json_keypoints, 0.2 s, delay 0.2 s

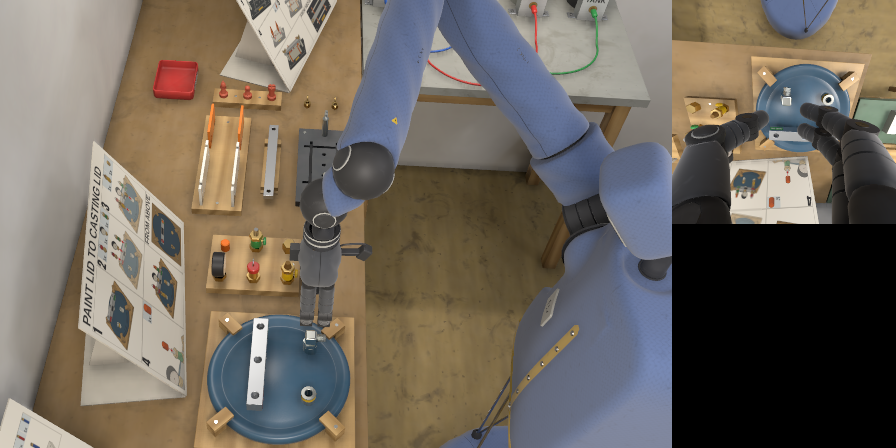R 570 24 195, 0 0 -100, -18 98 0, 39, tips 0 -32 176, 15 30 178, -15 30 178. Base. Camera 467 826 1389, 6 -63 -77, -98 -19 7
{"arm": {"points": [569.6, 23.9, 315.0, 574.9, -4.6, 194.8, 564.5, 53.6, 195.1], "thumb": [0.0, -31.5, 176.3], "index": [15.2, 30.1, 178.1], "middle": [-15.2, 30.1, 178.1]}, "base": [0.0, 0.0, 0.000]}

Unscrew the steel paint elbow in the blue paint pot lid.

{"arm": {"points": [567.9, 26.3, 289.5, 572.6, 2.0, 169.4, 563.0, 52.0, 169.6], "thumb": [0.0, -28.5, 175.8], "index": [15.2, 26.6, 177.6], "middle": [-15.2, 26.6, 177.6]}, "base": [0.0, -0.1, 0.000]}
